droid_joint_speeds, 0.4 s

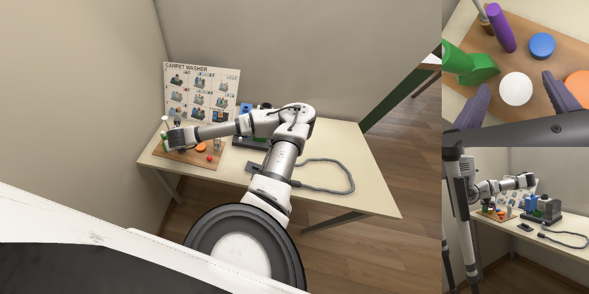R joints 20 94 -104 129 -132 67 81, 604 332 821, 44 37 -82, 64 -77 0, 70. Torso joints 596. Base. Camera 241 21 1379, 58 17 -80, 28 -96 0

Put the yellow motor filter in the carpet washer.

[0.00, -0.01, -0.01, -0.01, -0.01, 0.00, 0.00, 0.63, 0.000, 0.000, 0.000, 0.000]
